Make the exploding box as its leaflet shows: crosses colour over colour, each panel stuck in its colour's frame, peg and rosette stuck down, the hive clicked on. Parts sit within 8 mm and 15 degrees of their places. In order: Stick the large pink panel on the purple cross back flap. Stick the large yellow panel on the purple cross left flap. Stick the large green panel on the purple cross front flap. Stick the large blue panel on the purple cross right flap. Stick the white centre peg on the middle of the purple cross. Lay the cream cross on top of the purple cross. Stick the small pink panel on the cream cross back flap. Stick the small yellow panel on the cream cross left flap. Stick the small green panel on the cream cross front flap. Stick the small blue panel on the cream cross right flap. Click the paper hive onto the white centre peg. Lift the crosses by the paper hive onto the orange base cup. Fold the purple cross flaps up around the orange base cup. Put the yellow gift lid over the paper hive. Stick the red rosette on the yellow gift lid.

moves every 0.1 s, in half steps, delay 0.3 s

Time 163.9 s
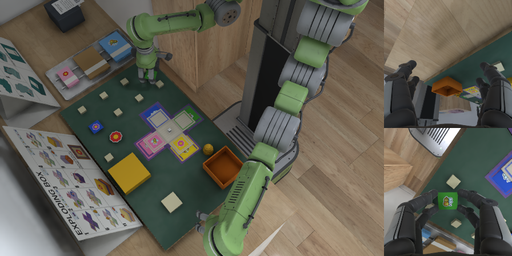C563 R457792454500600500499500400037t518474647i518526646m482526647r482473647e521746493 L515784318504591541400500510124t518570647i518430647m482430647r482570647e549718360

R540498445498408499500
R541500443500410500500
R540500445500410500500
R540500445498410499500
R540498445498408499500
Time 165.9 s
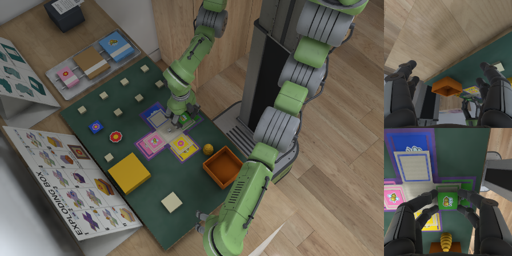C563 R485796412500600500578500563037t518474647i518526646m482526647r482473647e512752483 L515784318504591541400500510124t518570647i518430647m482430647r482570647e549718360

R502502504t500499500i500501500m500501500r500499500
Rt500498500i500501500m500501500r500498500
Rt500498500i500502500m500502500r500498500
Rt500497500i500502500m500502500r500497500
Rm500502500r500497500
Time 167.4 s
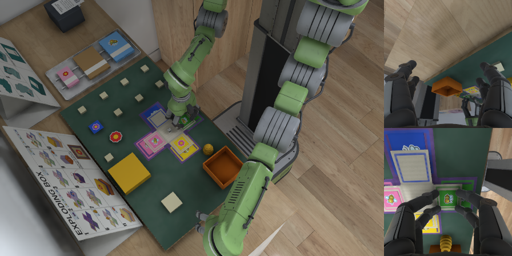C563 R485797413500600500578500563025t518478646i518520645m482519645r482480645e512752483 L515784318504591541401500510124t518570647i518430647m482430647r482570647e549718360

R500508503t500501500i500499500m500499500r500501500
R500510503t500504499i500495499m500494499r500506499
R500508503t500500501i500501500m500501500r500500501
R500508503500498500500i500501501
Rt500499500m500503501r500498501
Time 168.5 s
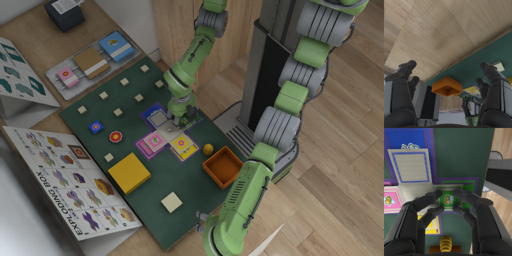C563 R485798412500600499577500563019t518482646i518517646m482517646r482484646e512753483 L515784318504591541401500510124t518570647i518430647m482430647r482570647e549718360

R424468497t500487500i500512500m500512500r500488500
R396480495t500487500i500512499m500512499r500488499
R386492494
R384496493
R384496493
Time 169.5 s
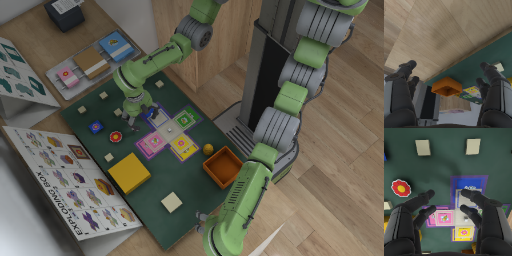C563 R444792410501600500577499563050t518467647i518533646m482533646r482466646e492747464 L514784318504591541400500510124t518570647i518430647m482430647r482570647e549718360

R386496494
R404496494
R430496497
R462496499
R487496500
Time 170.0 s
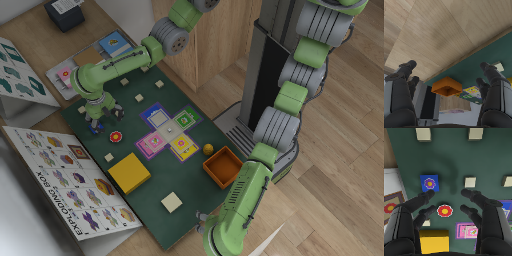C563 R414791408501600500577499563051t518467647i518533646m482533646r482466646e472736455 L514784318504591541400500510124t518570647i518430647m482430647r482570647e549718360

hold
hold
hold
hold
hold
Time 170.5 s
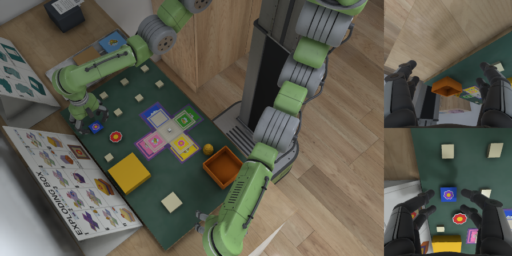C563 R407791407500600500577500563051t518467647i518533646m482533646r482466646e468734454 L514784318504591541400500510124t518570647i518430647m482430647r482570647e549718360

R502500501
hold
hold
R502514501
R503530503
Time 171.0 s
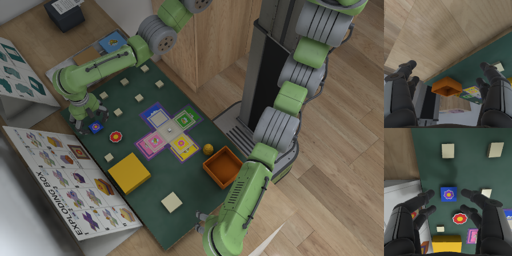C563 R406791407500600500577500563051t518467647i518533646m482533646r482466646e468734454 L514784318504591541401500510124t518570647i518430647m482430647r482570647e549718360

R505540504
R503536503502502501500
R503522503
hold
hold
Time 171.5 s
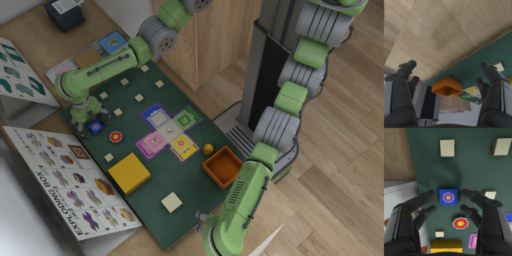C563 R407797407500600500577500563051t518467647i518533646m482533646r482466646e469735454 L514784318504591541400500510124t518570647i518430647m482430647r482570647e549718360

Rt500503500i500498500m500497500r500503500
Rt500505500i500495500m500495500r500507500
Rt500505500r500505500
Rt500505500i500495500m500495500r500505500
Rt500505500i500495500m500495500r500505500
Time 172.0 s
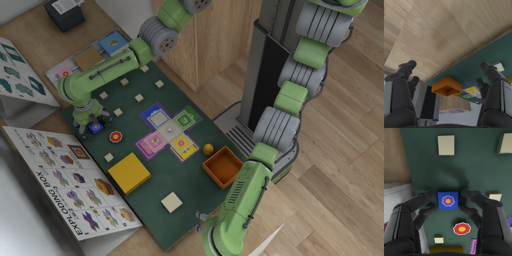C563 R407799407500600500578500563048t518468647i518533646m482532646r482467646e469735454 L514784318504591541400500510124t518570647i518430647m482430647r482570647e549718360

Ri500495500m500495500
Rt500503499i500496499m500496499r500503499
Rt500504499i500496499m500495499r500503499
hold
Rm500496499
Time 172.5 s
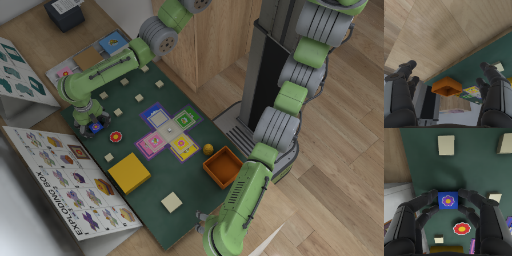C563 R407799407500600501578500563037t518474647i518527646m482527646r482474646e469735454 L514784318504591541400500510124t518570647i518430647m482430647r482570647e549718360

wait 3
R502500501
hold
hold
R505498507
R508496509
R508494509
R508486506
R506476505500502500500
R513468503498508499500
R540468505498534499500
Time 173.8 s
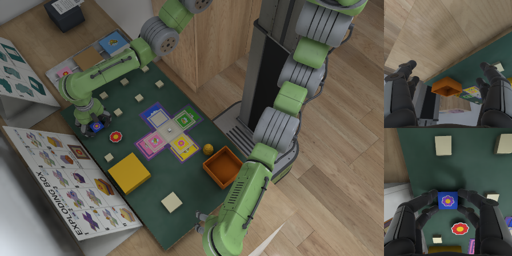C563 R408799408500600500578500563037t518474647i518527646m482526646r482473646e470736455 L514784318504591541401500510124t518570647i518430647m482430647r482570647e549718360

R574478511500560500500
R594488515500576500500
R601494516501582498500e565534531
R602498514500584497500e563532531
R601500513500584497500
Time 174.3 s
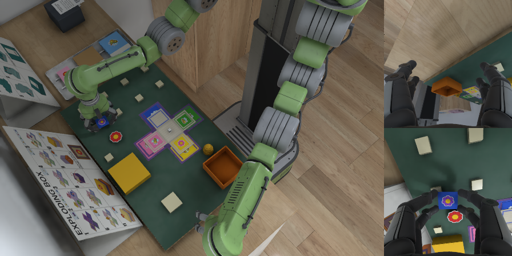C563 R419792409499600500593501537037t518474647i518527646m482526646r482473646e481742459 L514784318504591541401500510124t518570647i518430647m482430647r482570647e549718360

R599502514500584497500
R599502514501584498500
R599502514501582498500
R595506513500578497500
R569514510500556497500
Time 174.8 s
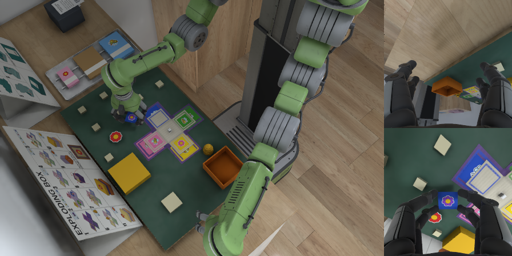C563 R443792412499600499595501470037t518474647i518527646m482526646r482473646e495747467 L515784318504591541401500510124t518570647i518430647m482430647r482570647e549718360

R539520506500532497500
R515516504500514497500
hold
hold
hold
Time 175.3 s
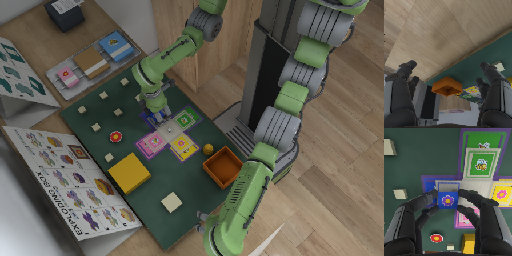C563 R463795414500600500564500423037t518474647i518527646m482526646r482473646e506748476 L515784318504591541400500510124t518570647i518430647m482430647r482570647e549718360

hold
hold
hold
R500498503
hold
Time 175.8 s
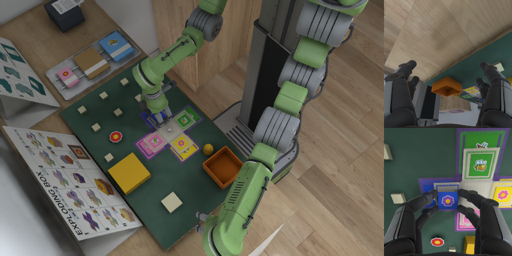C563 R463795415500600500563500422037t518474647i518527646m482526646r482473646e506748477 L514784318504591541401500510124t518570647i518430647m482430647r482570647e549718360

hold
hold
R500506503
R500512503
R500514503499498502500
R500512503t500503499m500498500
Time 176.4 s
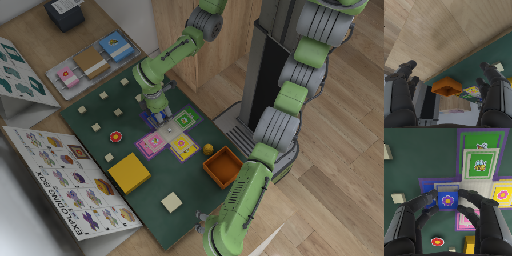C563 R463795415500600500563500423037t518474647i518527646m482526646r482473646e506748477 L514784318504591541400500510124t518570647i518430647m482430647r482570647e549718360

R500508503t500501500i500499500m500499500r500501500
Rt500499500i500501500m500501500r500499500
R500500503t500498500i500501500m500501500r500498500
Rt500498500i500502500m500502500r500498500
Rt500498500i500503500m500502500r500497500
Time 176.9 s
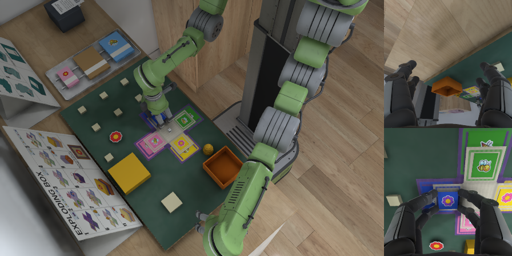C563 R463798415500600499564500423038t518473647i518527647m482527647r482473646e507749477 L514784318504591541400500510124t518570647i518430647m482430647r482570647e549718360

Rt500498500r500499500
Ri500503500
Rt500504499i500498500m500497500r500503500
R500496503t500511499i500491500m500491500r500508500
R500492503t500511500i500488500m500489500r500511500
Rt500502499i500497499m500496499r500504499
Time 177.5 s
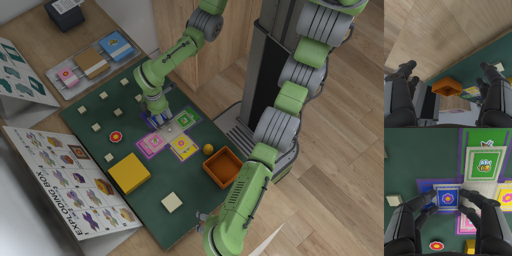C563 R463798415500600499564500423044t518470647i518530646m482529647r482470646e507749477 L514784318504591541401500510124t518570647i518430647m482430647r482570647e549718360

Rt500503499i500495499m500494499r500506499
Rt500502500i500497500m500498500r500503500
Rt500503500i500496500m500496500r500503500
Rt500502499i500496499m500497499r500503499
R502502501t500500501i500499501m500500501r500501501
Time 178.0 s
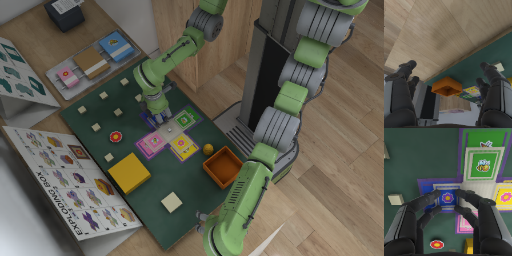C563 R463797415500600500564500423025t518480646i518521646m482519646r482480646e507749477 L514784318504591541400500510124t518570647i518430647m482430647r482570647e549718360

R502508501t500502499i500497499m500497499r500503499
R500510503
R500508503t500500501i500501501m500501501r500499501
R502508504t500497501
Rt500500501i500498500m500498500r500502500
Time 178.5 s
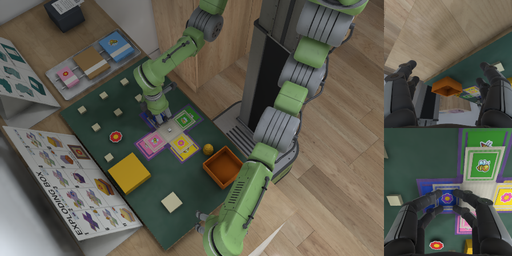C563 R463798415500600499564500423019t518482646i518517646m482517646r482483646e507749477 L514784318504591541400500510124t518570647i518430647m482430647r482570647e549718360

Rt500501500
Ri500499500m500499500r500502500
Rt500500501i500501500m500501500r500500501
R503494503500502500500t500499501r500499501
R506474499500506500500i500501501
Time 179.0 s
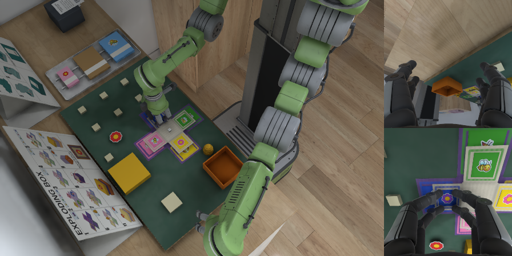C563 R463798415499600499564500423015t518484646i518515645m482514646r482485646e507749477 L515784318504591541400500510124t518570647i518430647m482430647r482570647e549718360

R528460484500530500500t500497500i500503501m500504501r500496500
R560460461500564500500t500491500i500510501m500510501r500490500
R582470448500586500500t500486500i500515500m500516500r500484500
R588480440498596499500t500487500i500514500m500514500r500486500
R589484439498598499500e507480469
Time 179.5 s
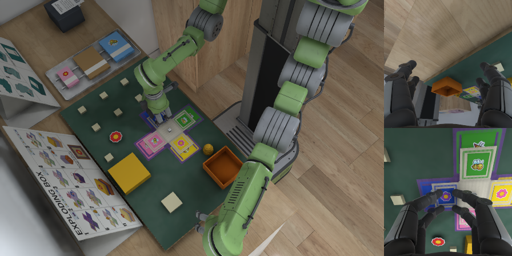C563 R466793412499600500551500414019t518482646i518517646m482517646r482483646e507746476 L514784318504591541401500510124t518570647i518430647m482430647r482570647e549718360

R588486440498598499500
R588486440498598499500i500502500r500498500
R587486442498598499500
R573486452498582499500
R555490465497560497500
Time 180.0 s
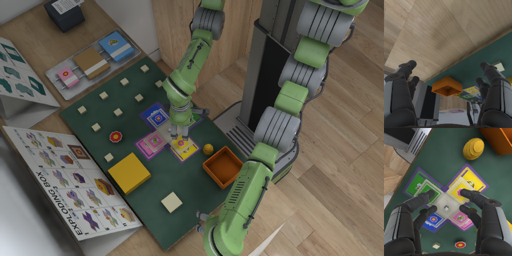C563 R489788396499600501468500405049t518467646i518532646m482532646r482468646e510739468 L515784318504591541401500510124t518570647i518430647m482430647r482570647e549718360

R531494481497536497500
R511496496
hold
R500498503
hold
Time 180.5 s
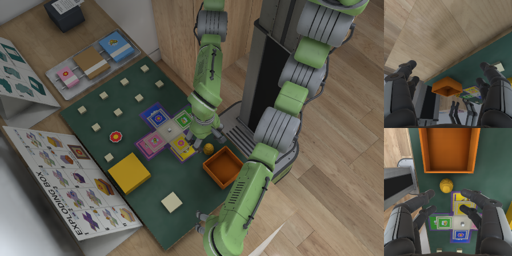C563 R504786386500600500422500437050t518467646i518533646m482532646r482467646e512735462 L515784317504591541401500510124t518570647i518430647m482430647r482570647e549718360

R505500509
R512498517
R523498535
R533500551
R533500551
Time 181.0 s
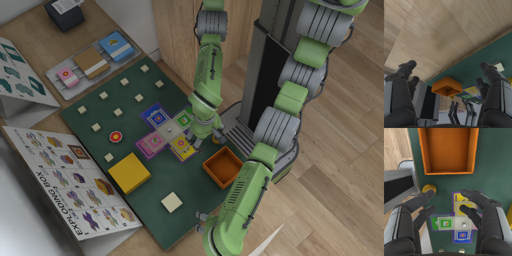C563 R505786387500600500422500437050t518467646i518533646m482532646r482467646e512735464 L514784318504591541401500510124t518570647i518430647m482430647r482570647e549718360

R525500536
R515500520
Re502504501
hold
hold
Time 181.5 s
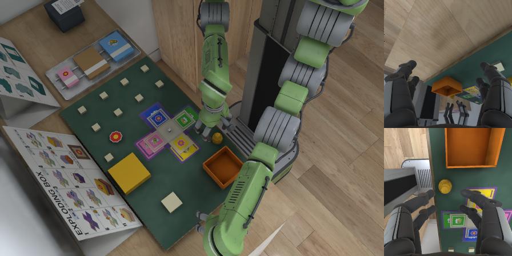C563 R511786396500600499422500437050t518467646i518533646m482532646r482467646e514736472 L515784318504591541400500510124t518570647i518430647m482430647r482570647e549718360

R500508503
R501522506
R499540504
R499552504
R500546503
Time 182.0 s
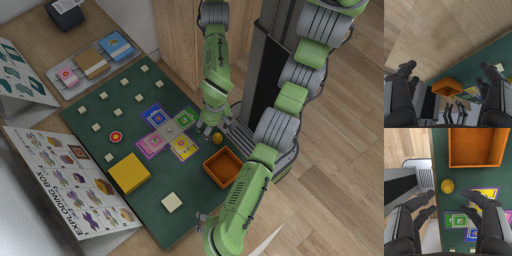C563 R512787397500600500422500437050t518467646i518533646m482532646r482467646e514737473 L515784318504591541400500510124t518570647i518430647m482430647r482570647e549718360

R500532503
R500514503
R500504503
hold
Rt500502500i500497500m500498500r500502500
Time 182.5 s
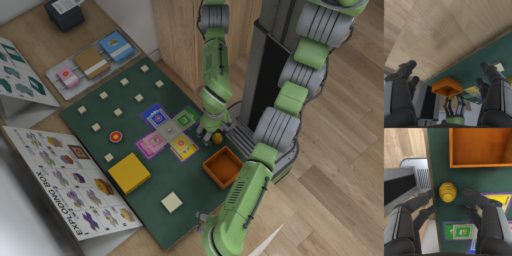C563 R512797397500600500422500437050t518467646i518533646m482532646r482467646e514740474 L514784318504591541401500510124t518570647i518430647m482430647r482570647e549718360

Rt500508500i500492500m500492500r500508500
Rt500512500i500488500m500488500r500512500
Rt500501500i500498500m500498500r500502500
Rt500505499i500492498m500492498r500508498
Rt500504500i500496500m500497500r500503500
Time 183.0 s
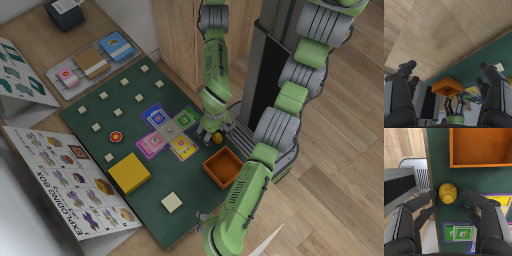C563 R512798397500600500422500437036t518474646i518526646m482526646r482473646e514740474 L515784318504591541400500510124t518570647i518430647m482430647r482570647e549718360

Rt500503500i500496500m500496500r500504500
Rt500505499i500493498m500495499r500506499
Rt500504498i500492497
Rt500507498i500490497m500494498r500506498
R500500503i500491498
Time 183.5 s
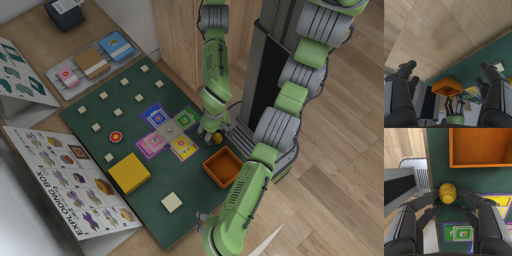C563 R512798397500600500422500437030t518477647i518523646m482520646r482480646e514740474 L515784318504591541400500510124t518570647i518430647m482430647r482570647e549718360

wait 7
R499502502
hold
hold
R500498503
R500492503
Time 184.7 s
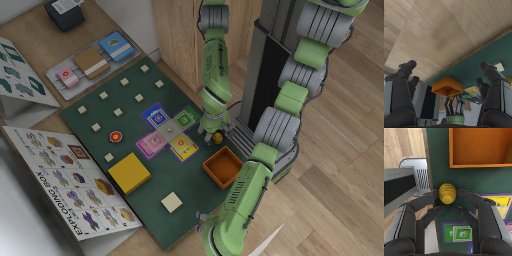C563 R512798397500600500423500437029t518477646i518522646m482514644r482485644e514740474 L515784318504591541400500510124t518570647i518430647m482430647r482570647e549718360

R497478503
R493466505
R468462510
R438468516
R415480521
R406492523
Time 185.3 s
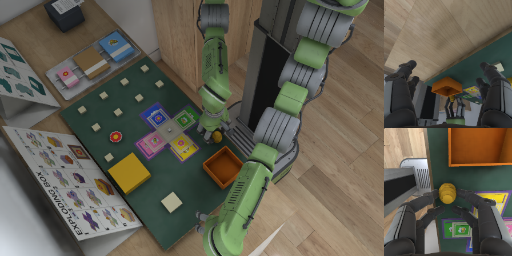C563 R510793397500600500423500437029t518477646i518522646m482514644r482485644e514738475 L514784318504591541400500510124t518570647i518430647m482430647r482570647e549718360

R403500524
R403500524
R404500525
R410500522
R435510516500500503500
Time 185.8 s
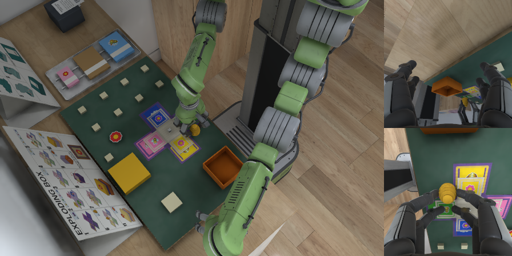C563 R490790402501600500422500437029t518477646i518522646m482514644r482485644e511738475 L514784318504591541400500510124t518570647i518430647m482430647r482570647e549718360

R464518512
R486514507
hold
R502500501
hold
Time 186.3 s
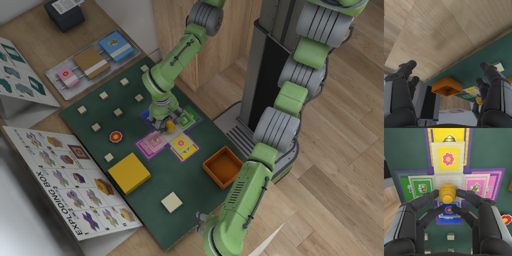C563 R470793406500600500422500437029t518477646i518522646m482514644r482485644e507739474 L514784318504591541400500510124t518570647i518430647m482430647r482570647e549718360

hold
R499500502
R499504502
R500508500
R502512501
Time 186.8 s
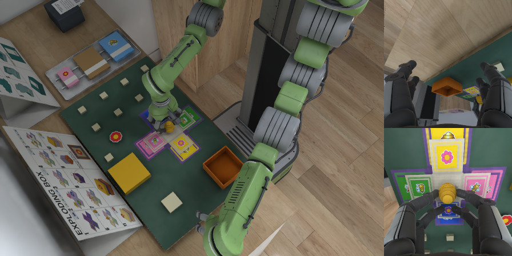C563 R470793406500600500422500437029t518477646i518522646m482514644r482485644e507740474 L515784318504591541400500510124t518570647i518430647m482430647r482570647e549718360

R502514504
R502514504
hold
hold
R500500503
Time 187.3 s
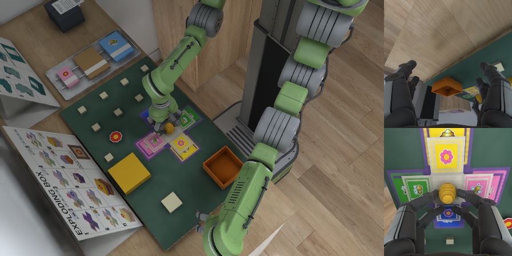C563 R470796406500600500422500437029t518477646i518522646m482514644r482485644e507741474 L514784318504591541400500510124t518570647i518430647m482430647r482570647e549718360

hold
Rt500504499i500493498
Rt500502500i500498500
Rt500499500i500501500m500501500r500499500
Rt500499500i500501500m500502500r500498500
Rt500498500i500502500m500503500r500497500
Rt500498500i500503500m500503500r500497500
Rt500495500i500505500m500507501r500493501
Rt500497500i500504500m500509502r500491502
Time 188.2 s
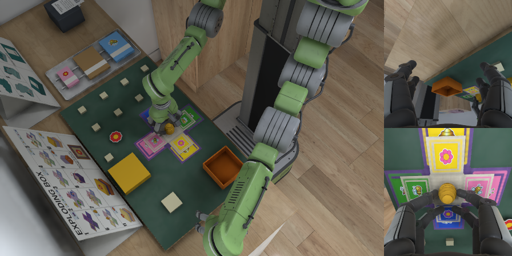C563 R470797406500600500422500437033t518475647i518524647m482516644r482484644e507741474 L514784318504591541400500510124t518570647i518430647m482430647r482570647e549718360

Rm500509502r500491502
hold
R500496503m500504501r500496501
R500484503
R502470504
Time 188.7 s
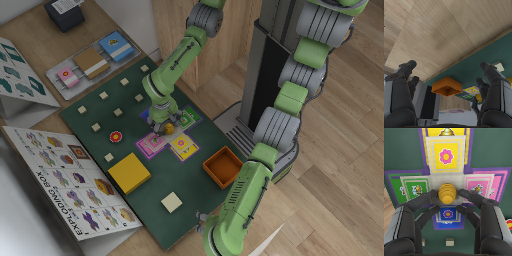C563 R470797406500600500422500437041t518472647i518528647m482526646r482474646e507741474 L514784318504591541400500510124t518570647i518430647m482430647r482570647e549718360

R510454510e502498501 Le498498499
R520446517
R525462520
R526484522
R517502517
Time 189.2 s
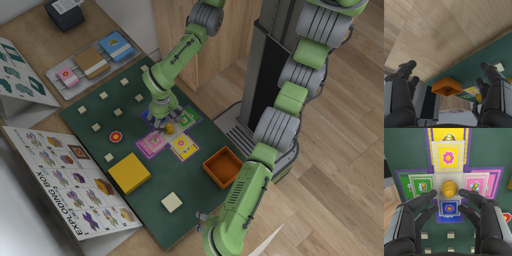C563 R472788407500600500422500437041t518472647i518529647m482528646r482472647e508739475 L514785318504591541401500510124t518570647i518430647m482430647r482570647e549718360

R506508508
R499510502
R500510500
R500512503
R502512504
